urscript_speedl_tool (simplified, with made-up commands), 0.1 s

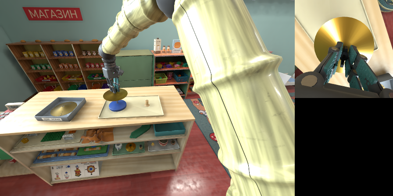R -212 352 617, 0 100 0, -66 0 -75, 17. Base. Camera 501, 0 57 82, 100 0 0

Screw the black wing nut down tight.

speedl(in_tool([-0.006, -0.007, 0.000, -0.04, 0.04, -0.02]), a=5)
rq_move(132)
set_base([0.000, 0.000, 0.00])
